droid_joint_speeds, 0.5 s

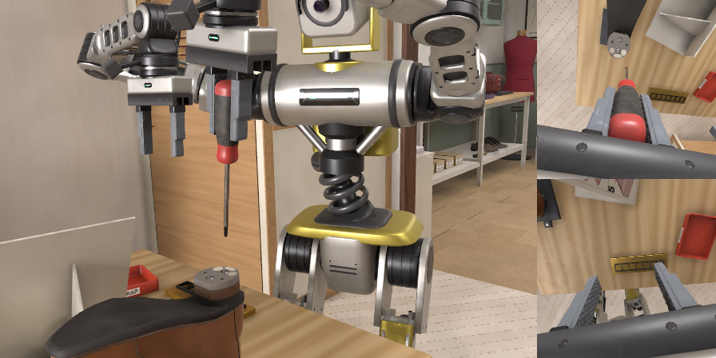R joints 128 62 -102 126 -66 95 -105, 331 -227 334, 7 0 -100, -20 -98 -1, 66. L joints 116 5 -96 53 -60 99 -149, 502 3 395, -7 -12 -99, -34 -93 14, 29. Torso joints 430. Base. Camera 1068 325 470, -88 -42 -21, -42 91 -4

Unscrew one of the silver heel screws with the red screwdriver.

[-0.02, 0.03, -0.02, -0.07, 0.05, 0.06, 0.10, 0.40, -0.03, -0.20, -0.12, -0.20, -0.15, 0.02, 0.01, 1.00, 0.000, 0.000, 0.000, 0.000]
